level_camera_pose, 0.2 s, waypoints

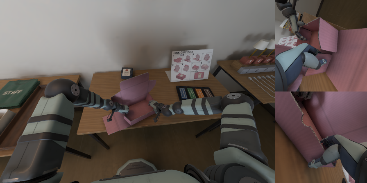R 121 675 397, 5 98 20, -56 -14 82, 75, tips 13 -5 104, 18 83 105, 3 83 105, -9 84 102. L -102 683 366, -8 97 23, -99 -5 -14, 0, tips 12 -33 103, 17 -43 104, 4 -41 104, -10 -45 100. Base. Camera 1518, 0 76 65, 100 0 0
R530669349505598520444486582075t500500500i500500500m500500500r500500500 L475671341492597523401495486000t500500500i500500500m500500500r500500500 B500500500

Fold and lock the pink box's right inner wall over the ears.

R531669350505598520445486582074i500499500r497500500 L474672341492597522401495486000t502473485i499516492m500508495r500499500
